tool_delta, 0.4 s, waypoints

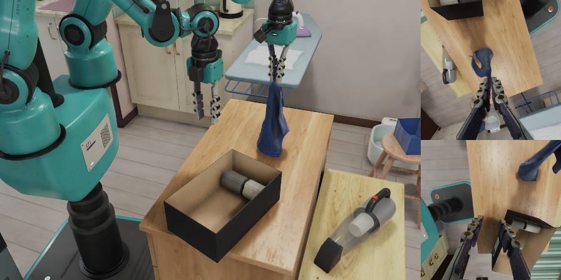R -29 533 885, 0 100 0, 80 0 -59, 37. L 173 489 1009, 0 100 0, -82 0 57, 3. Camera 715, -2 57 82, 100 4 0

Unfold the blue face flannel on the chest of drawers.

R500500500 L474561567500500500497
